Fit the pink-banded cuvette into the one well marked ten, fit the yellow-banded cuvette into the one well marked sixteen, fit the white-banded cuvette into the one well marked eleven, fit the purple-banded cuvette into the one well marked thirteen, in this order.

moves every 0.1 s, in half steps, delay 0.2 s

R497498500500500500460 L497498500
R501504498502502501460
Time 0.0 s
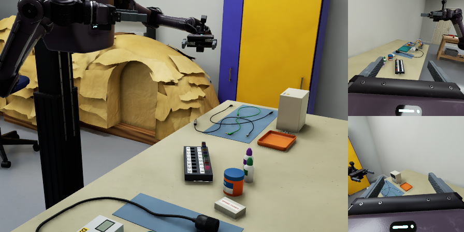C519 R478521526595507530530502405110e367571529 L526557623485508402401501515110e472539740

R508514496503508505460
R519528489507516511500
R528542484512522514460
R533552480512526517460
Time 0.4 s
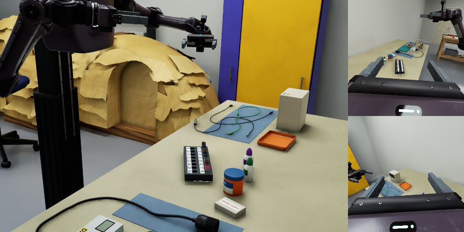C519 R480523525596509526526504403101e367571529 L526557623485509402401501515110e472539740

R536554480514528518460
R535554482514528518460
R533554480514528518460
R533554480514528518460
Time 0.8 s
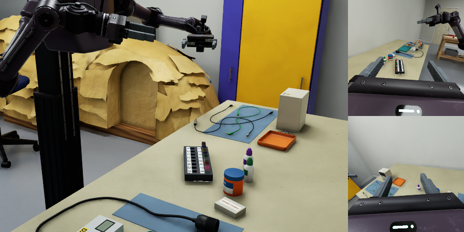C519 R489536520597522506502517402070e368570528 L526557623485509402401501515110e472539740

R533554480512528520460
R532554479512528520473
R532556479514528518500
R532556479514528518500e547490473
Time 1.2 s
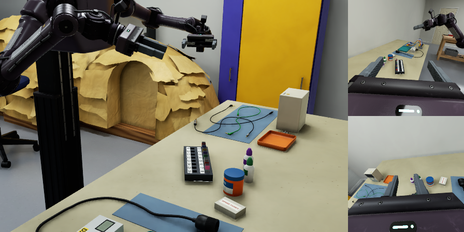C519 R497549516592537489479526406025e372567522 L526557623485508402401501515110e472539740

R532554482514528518500e559494477
R531552483514528518500e565498482
R529554482514528518500e571502490
R529554482514528518500e578508501
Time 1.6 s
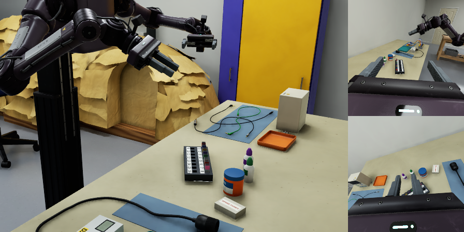C519 R505561511582551475455531416025e383565517 L526557623485509402401501515110e472539740

R531554483514528518500e584512510
R531554483514526518500
R528554484515526520500
R527554485515528520500
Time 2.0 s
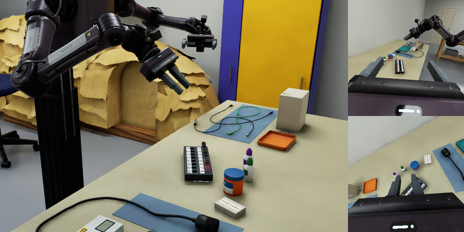C519 R512574507567565465434531431025e400568519 L526557623485509402401501515110e472539740

R528554487514528518500
R525556487512528520500e578502533
R524556486512528520500e572506544 L496498502
R523556490514528518500e563502539
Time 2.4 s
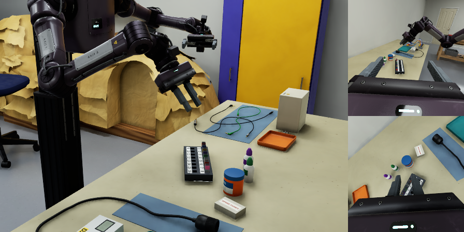C519 R519586504549578460417526450025e418569525 L526557623485508402401501515110e472539740

R520556490514528518500e557488524
R519556489514528518500
R519558489514528518500
R516560490512528517500
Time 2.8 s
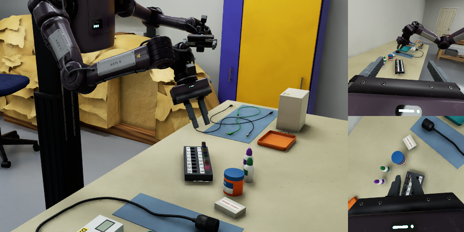C519 R525599502528588461406517471025e431567532 L526557623485508402401501515110e472539740

R512560491512528517500
R507560495513526516500
R502560497513524516500
R500552497510518510500
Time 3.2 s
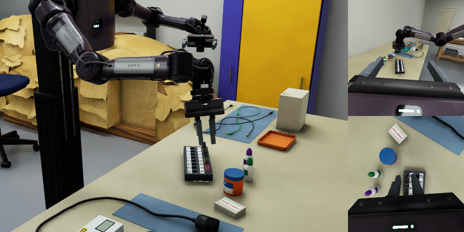C519 R528613500507594466400505493025e442559534 L526557623485508402401501515110e472539740

R497536498
R495518496
R494506498498500499500
hold
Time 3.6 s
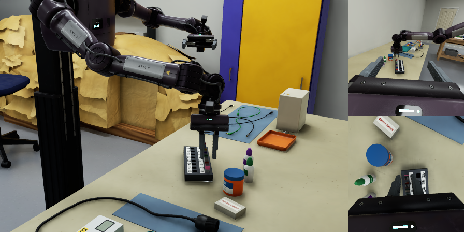C519 R529622500499595470400500501025e446555536 L526557623485508402401501515110e472538740

R497498500
hold
R499506502
R498518503
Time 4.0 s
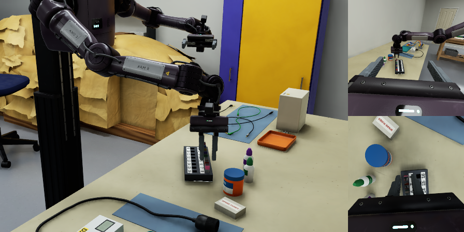C519 R529622500500595470400500501025e446555536 L526557623485508402401501515110e472539740

R498524503
R497528500
R497524500
R496516502
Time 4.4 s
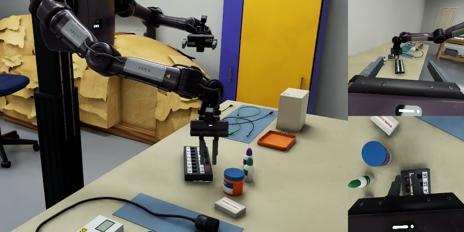C519 R529627500500595470400500501025e447554537 L526557623485508402401501515110e472539740

R494508501
hold
hold
hold
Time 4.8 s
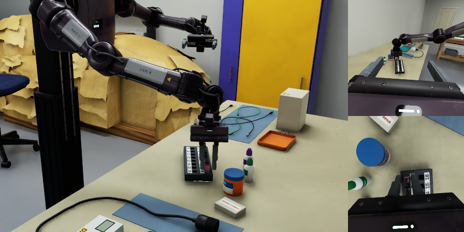C519 R529630500500595470400500501025e447554537 L526557623485508402401501515110e472539740

hold
hold
R494496501
R492496501
R492496501
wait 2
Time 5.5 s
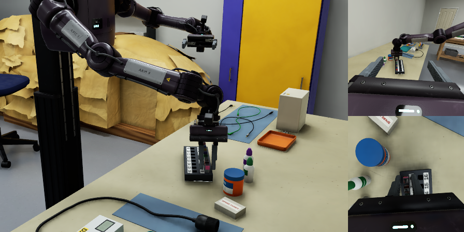C519 R529630500500595470400500501025e446555537 L526557623485508402401501515110e472539740

hold
R496498502501498498493
R496498502
hold
hold
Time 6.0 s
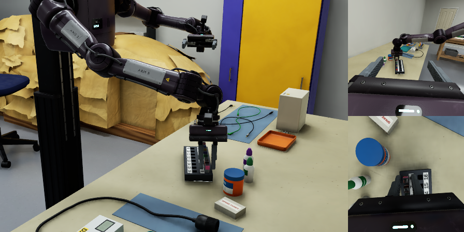C519 R529630500500595470400500500025e446556537 L526557623485508402401501515110e472539740

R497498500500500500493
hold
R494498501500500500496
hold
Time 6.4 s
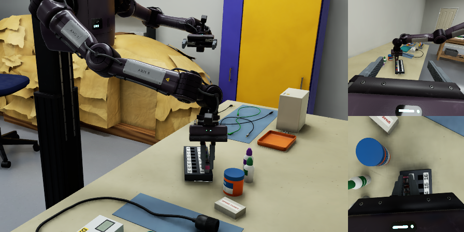C519 R529630500500595470400500500013e446555537 L526557623485508402401501515110e472539740

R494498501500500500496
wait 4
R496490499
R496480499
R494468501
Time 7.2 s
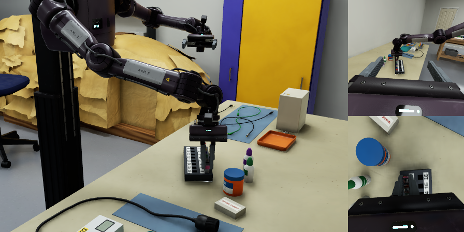C519 R529630500500595470400500500012e446555537 L526557623485508402401501515110e472539740

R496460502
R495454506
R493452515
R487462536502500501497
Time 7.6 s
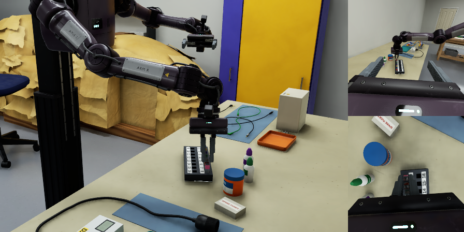C519 R529621501501595470400501500009e445556536 L526557623485508402401501515110e472539740

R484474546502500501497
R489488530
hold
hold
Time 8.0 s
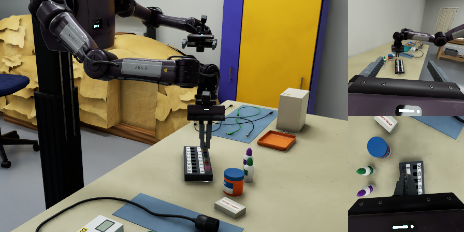C519 R527615508500595470400500500007e444560539 L526557623485508402401501515110e472539740

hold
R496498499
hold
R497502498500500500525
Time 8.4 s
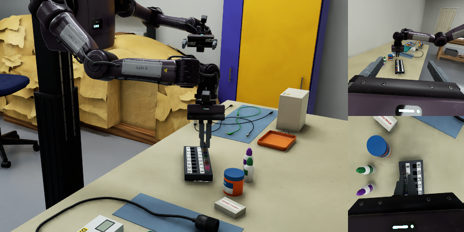C519 R527616508500596470400500500000e444560539 L526557623485508402401501515110e472539740

R499508492
R500516480
R505524468
R506526467
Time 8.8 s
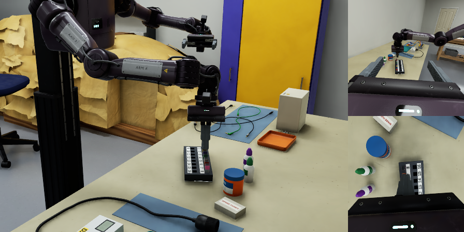C519 R527617506500596470400500500000e444559538 L526557623485508402401501515110e472539740

R503518474498500499500
R500508487
R498502496
hold
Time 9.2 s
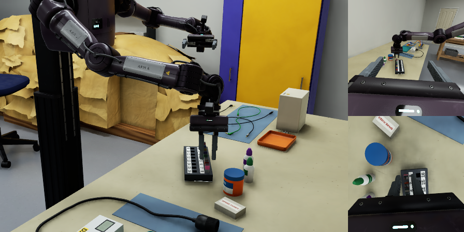C519 R529622500500595470400500500025e446555536 L526557623485508402401501515110e472539740

hold
hold
R494508501
R494520501
R496526502
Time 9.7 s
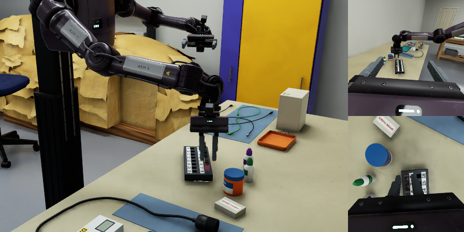C519 R529622500500595470400500500025e446554536 L526557623485508402401501515110e472539740

R497526500
R497520500
R496510502
R496504502
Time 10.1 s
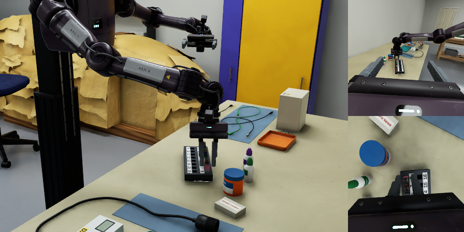C519 R529629500500595470400500500025e447554537 L526557623485508402401501515110e472539740

hold
R494498501
hold
R494498501500502500493
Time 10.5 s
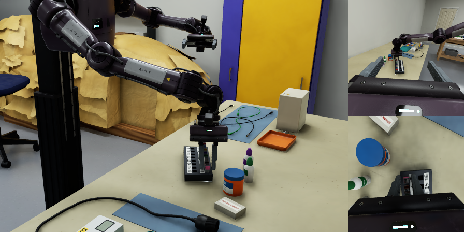C519 R529630500500595470400500500025e447555537 L526557623485508402401501515110e472539740

hold
R497498500501500498500
hold
R494498501500500500493
hold
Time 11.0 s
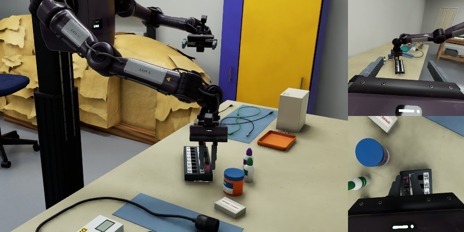C519 R529630500500595470400500501018e447555537 L526557623485508402401501515110e472539740

R494498501500500500496
hold
R497498500500500500496
hold
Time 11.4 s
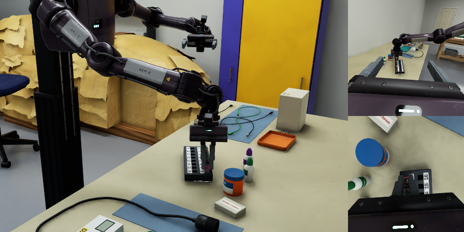C519 R529630500500595470400500501012e447555537 L526557623485508402401501515110e472539740

hold
R494490501
R494480501
R496470499
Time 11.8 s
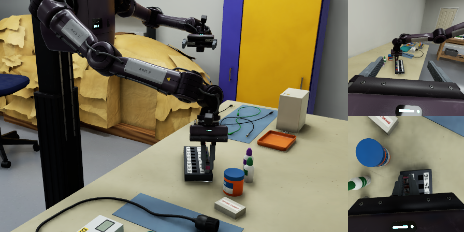C519 R529630500500595470400500501012e447554537 L526557623485508402401501515110e472539740

R496460502
R495452506
R492452517
R487460536
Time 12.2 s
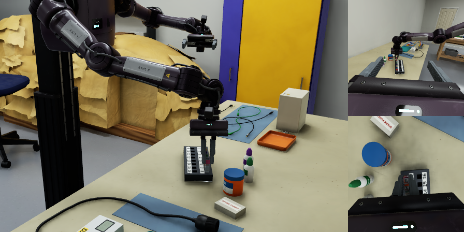C519 R529623500500595470400500501012e446555536 L526557623485508402401501515110e472539740

R482474555
R478488570
R477496578
R476500583
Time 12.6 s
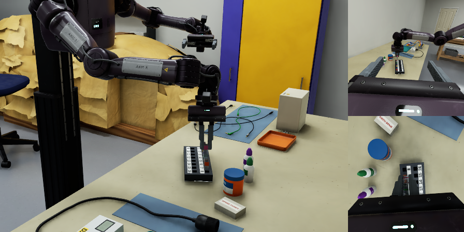C519 R526615509500595470400501501012e443562541 L526557623485508402401501515110e472539740

R477502581
R478506577
R480512568
R483524548
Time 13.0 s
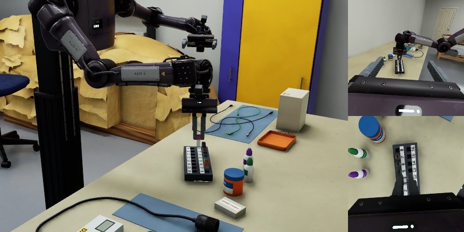C519 R522615527500595470400500501012e441571553 L526557623485508402401501515110e472539740

R488534529
R493532512
R496522502
R497510498
